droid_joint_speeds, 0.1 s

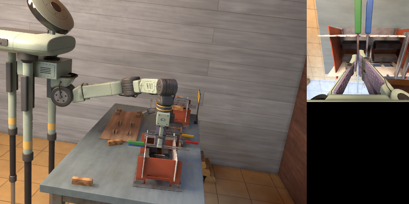R joints -6 104 82 68 80 103 112, 764 -292 157, 0 1 -100, -9 100 1, 4. Torso joints 612. Base. Camera 815 -1494 659, -8 96 -26, 99 11 11

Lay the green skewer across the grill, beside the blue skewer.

[-0.07, -0.08, -0.01, 0.09, 0.01, -0.10, -0.02, 1.00, 0.000, 0.000, 0.000, 0.00]
